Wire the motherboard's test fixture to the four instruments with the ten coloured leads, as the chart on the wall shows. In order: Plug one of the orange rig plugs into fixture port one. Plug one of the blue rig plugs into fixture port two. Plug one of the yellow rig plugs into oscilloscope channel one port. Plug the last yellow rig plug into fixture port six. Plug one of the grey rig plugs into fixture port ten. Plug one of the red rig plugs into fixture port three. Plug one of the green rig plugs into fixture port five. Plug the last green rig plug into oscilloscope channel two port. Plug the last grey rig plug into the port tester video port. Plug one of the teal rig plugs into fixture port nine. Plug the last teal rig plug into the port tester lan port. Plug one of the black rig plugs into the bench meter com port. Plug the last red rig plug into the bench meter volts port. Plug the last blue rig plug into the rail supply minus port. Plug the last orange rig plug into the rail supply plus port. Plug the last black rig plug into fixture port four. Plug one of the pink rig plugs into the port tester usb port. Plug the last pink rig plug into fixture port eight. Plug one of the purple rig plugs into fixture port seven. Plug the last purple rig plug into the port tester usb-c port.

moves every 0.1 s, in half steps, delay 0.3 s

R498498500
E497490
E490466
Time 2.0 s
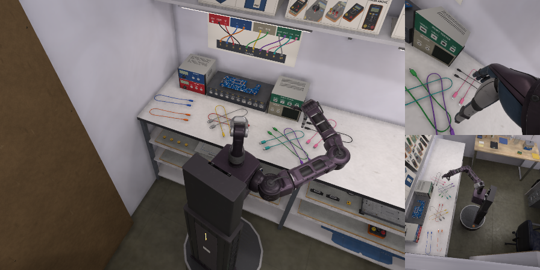C550 R626780502500600500563500578081t513490603i518589604m503590605r489590602l476588586e628749419

E481437
E476420
E477425
E485450
hold
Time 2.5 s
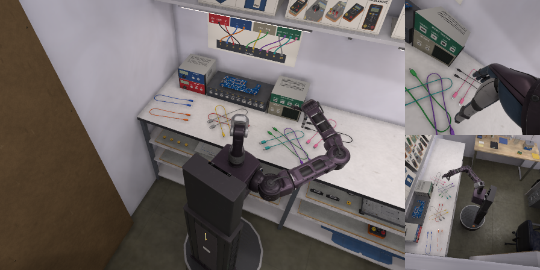C550 R626779502500600500563500578081t513490603i518589604m503590605r489590602l476588586e628749419

hold
hold
hold
hold
hold
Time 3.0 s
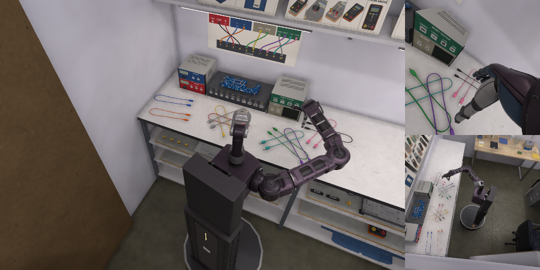C550 R626779502500600500563500578081t513490603i518589604m503590605r489590602l476588586e628749419

E501503
E506521
E514550
E522579
E525592
E523583
E515555
hold
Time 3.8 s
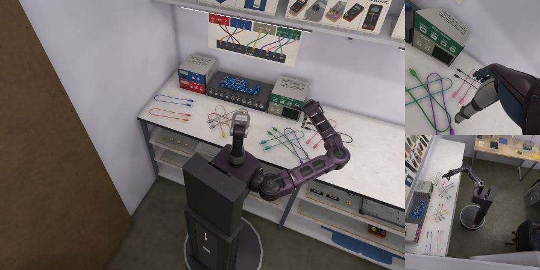C550 R626779502500600500563500578081t513490603i518589604m503590605r489590602l476588586e628749419

hold
hold
hold
hold
hold
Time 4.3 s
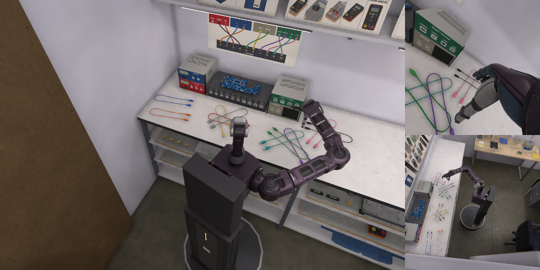C550 R626779502500600500563500578081t513490603i518589604m503590605r489590602l476588586e628749419

hold
R503502494
R520508478500500496500
R544520455499500494500e517502448
R565532431499502494500e522504421
R575542408499502494500e522508401
R577552388e519516384
R572562372498500498500e511524368
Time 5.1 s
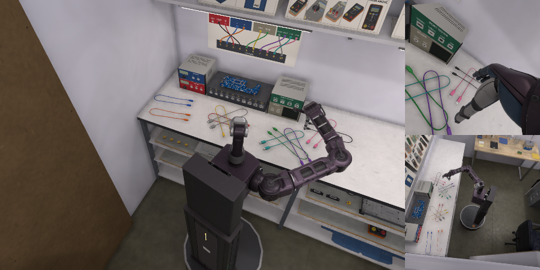C550 R630781498502600499563499578081t513490603i518589604m503590605r489590602l476588586e629749414

R559568367e500528363
R539570367498500502500e489530366
R520566379498500504500e480528381
R506558399501500506500e474524398
R496544424501498506500
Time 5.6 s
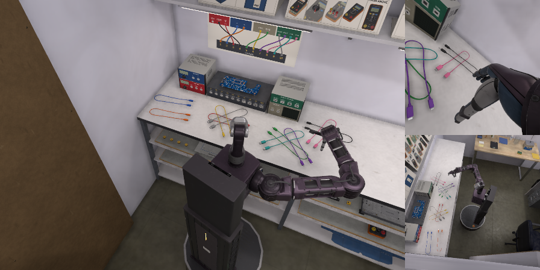C550 R648795470505600499563498577081t513490603i518589604m503590605r489590602l476588586e633754385

R493530450501498506500
R496514476500500504500
R497504494
R498500500
hold
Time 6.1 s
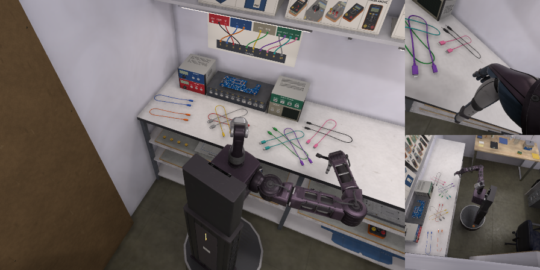C550 R650808447501600500563500578081t513490603i518589604m503590605r489590602l476588586e627759362

hold
hold
hold
R496498502
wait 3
R498504500t500506501i500494501m500493500r500493500l500495503
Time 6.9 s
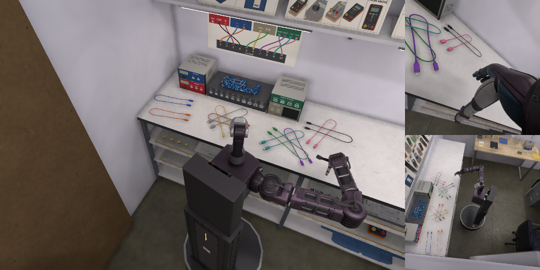C550 R649809446500600500563500578081t513490603i518589604m503590605r489590602l476588586e627760361

R498508500t500512501i500488501m500488500r500488500l500491504
Rt500513501i500487501m500488500r500488500l500491504
Rt500512500i500489500m500488500r500488500l501492503
Rt500511500i500489500m500488500r500488500l501489502
Rt500512500i500489500m500488500r500488500
Rt500506500i500499500m500499500r500495500
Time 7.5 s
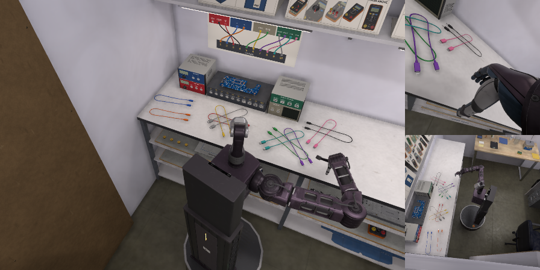C550 R649810446500600500563500578066t513500605i518578606m503579605r490579602l476580590e627760361

Rt500502500i500497500m500497500r500497500l500497500
R498494500t500504499i500496499r500498500l500497500
R498486500t501519496i500487498m500492499e500484498
R498472500t500504500i500498500m500498500e500470500
R498462502t500497501m500499500e500458500
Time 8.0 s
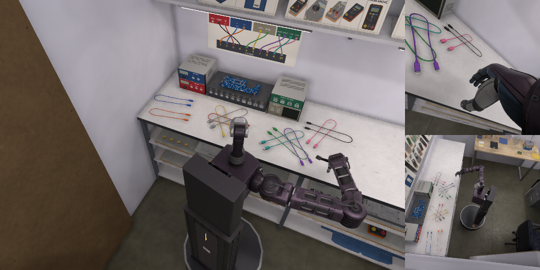C550 R649810446500600500563500578042t513513605i518567606m503568605r490566602l477569592e627760361

R498452502e500452500
R498442502e500448498
R498436500e498448498
R498446500e500454498
R498452500e500456498
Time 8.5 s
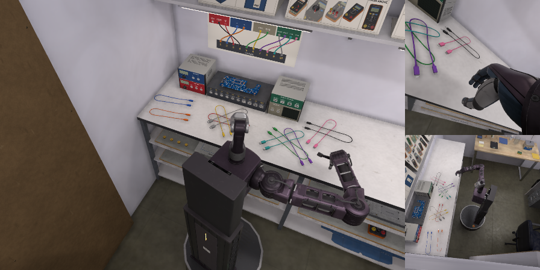C550 R649803447500600500563500578034t513517605i518563605m503563605r490564602l477566592e627753361

R498452500e500452498
R498450500e500450498
R498450502e500450498
R498450502e500450498
R498448502e500450498
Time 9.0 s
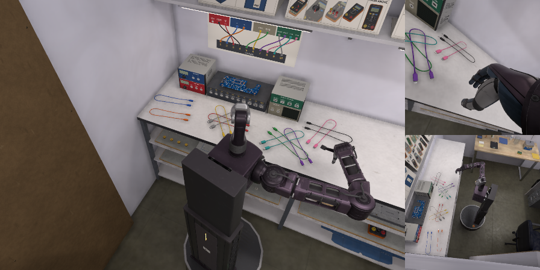C550 R649789446500600500563500578035t513515605i518563605m503563605r490564602l477566592e627740361

R498448500e500450498
R498450500e500450498
R498450500e500450498
R498448500e500450498
R498450500e500450498
